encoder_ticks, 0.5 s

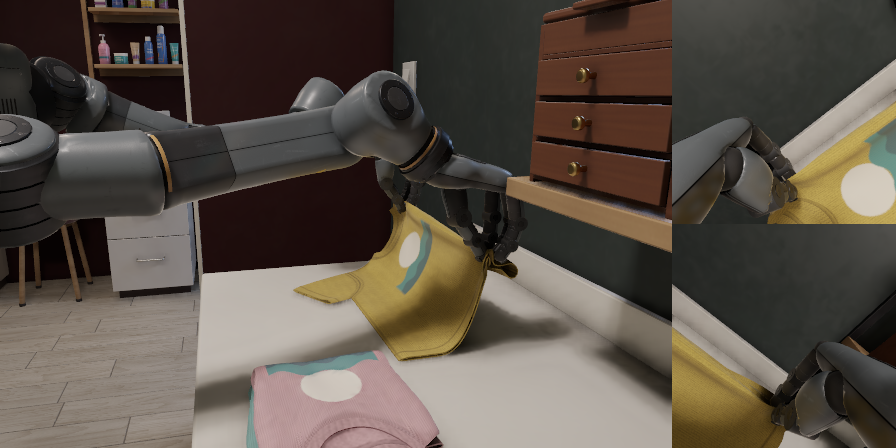R joints 71 22 -54 61 42 -50 34, 793 19 125, 22 9 -97, 90 36 24, 0, tips 16 37 124, 24 51 125, 6 52 125, -13 48 121. L joints 42 53 -38 102 21 -79 67, 690 274 126, 22 9 -97, -90 -35 -24, 0, tips 16 -36 124, 24 -52 125, 6 -51 126, -13 -48 121. Torso joints 543. Base. Camera 706 -634 310, -15 96 -24, 99 15 -1
2853,2295,1430,2736,2524,1482,2431,0,16,37,124,24,51,125,6,52,125,-13,48,121,2524,2655,1610,3211,2289,1150,2811,0,16,-36,124,24,-52,125,6,-51,126,-13,-48,121,543,0,0,2048

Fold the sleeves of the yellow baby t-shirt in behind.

2854,2296,1433,2738,2520,1485,2434,0,23,79,100,22,25,111,6,38,117,-12,48,121,2526,2656,1610,3211,2279,1153,2811,0,23,-78,100,22,-27,112,6,-35,117,-13,-47,120,543,0,0,2048
